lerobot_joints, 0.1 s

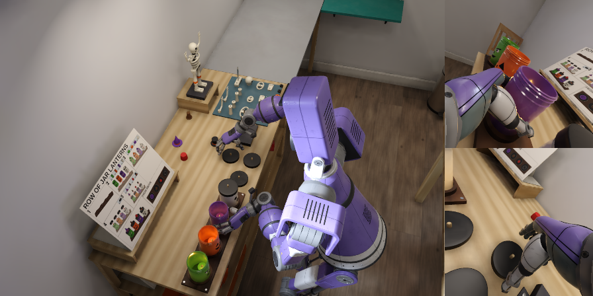R joints 74 64 -85 78 99 -26 -29, 508 -351 53, 0 0 -100, 86 51 0, 96, tips 16 -13 123, 21 106 124, 4 106 126, -12 106 121. L joints 26 -1 -60 80 114 96 -5, 430 30 62, 93 1 -37, 1 -100 0, 90, tips 15 3 125, 21 -104 125, 4 -100 126, -13 -99 121. Torso joints 480. Base. Camera 39 787 1552, 26 -58 -77, -94 -35 -6
{"right_j1.pos": 73.6, "right_j2.pos": 63.8, "right_j3.pos": -84.7, "right_j4.pos": 78.2, "right_j5.pos": 98.9, "right_j6.pos": -25.7, "right_j7.pos": -29.1, "right_grip.pos": 100, "right_thumb_x.pos": 15.5, "right_thumb_y.pos": -12.6, "right_thumb_z.pos": 122.8, "right_index_x.pos": 21.3, "right_index_y.pos": 105.9, "right_index_z.pos": 124.2, "right_middle_x.pos": 4.1, "right_middle_y.pos": 106.0, "right_middle_z.pos": 125.6, "right_ring_x.pos": -12.0, "right_ring_y.pos": 106.2, "right_ring_z.pos": 121.4, "left_j1.pos": 26.1, "left_j2.pos": -0.5, "left_j3.pos": -59.6, "left_j4.pos": 79.9, "left_j5.pos": 113.5, "left_j6.pos": 96.2, "left_j7.pos": -5.2, "left_grip.pos": 94, "left_thumb_x.pos": 14.7, "left_thumb_y.pos": 3.1, "left_thumb_z.pos": 124.6, "left_index_x.pos": 20.7, "left_index_y.pos": -104.0, "left_index_z.pos": 124.8, "left_middle_x.pos": 4.2, "left_middle_y.pos": -100.5, "left_middle_z.pos": 125.7, "left_ring_x.pos": -12.6, "left_ring_y.pos": -98.7, "left_ring_z.pos": 121.3, "t1.pos": 480.1, "forward.pos": 0.0, "left.pos": 0.0, "turn_left.pos": 0.0}

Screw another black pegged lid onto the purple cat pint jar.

{"right_j1.pos": 70.8, "right_j2.pos": 61.8, "right_j3.pos": -83.6, "right_j4.pos": 75.0, "right_j5.pos": 101.2, "right_j6.pos": -24.2, "right_j7.pos": -32.8, "right_grip.pos": 97, "right_thumb_x.pos": 14.5, "right_thumb_y.pos": -4.1, "right_thumb_z.pos": 124.8, "right_index_x.pos": 21.3, "right_index_y.pos": 101.9, "right_index_z.pos": 125.7, "right_middle_x.pos": 4.1, "right_middle_y.pos": 102.5, "right_middle_z.pos": 125.6, "right_ring_x.pos": -12.0, "right_ring_y.pos": 102.2, "right_ring_z.pos": 121.4, "left_j1.pos": 26.1, "left_j2.pos": -0.6, "left_j3.pos": -59.6, "left_j4.pos": 79.9, "left_j5.pos": 113.5, "left_j6.pos": 96.2, "left_j7.pos": -5.2, "left_grip.pos": 89, "left_thumb_x.pos": 14.7, "left_thumb_y.pos": -0.2, "left_thumb_z.pos": 124.6, "left_index_x.pos": 21.0, "left_index_y.pos": -103.4, "left_index_z.pos": 125.1, "left_middle_x.pos": 4.2, "left_middle_y.pos": -96.7, "left_middle_z.pos": 125.7, "left_ring_x.pos": -12.6, "left_ring_y.pos": -92.8, "left_ring_z.pos": 121.3, "t1.pos": 480.1, "forward.pos": 0.0, "left.pos": 0.0, "turn_left.pos": 0.0}
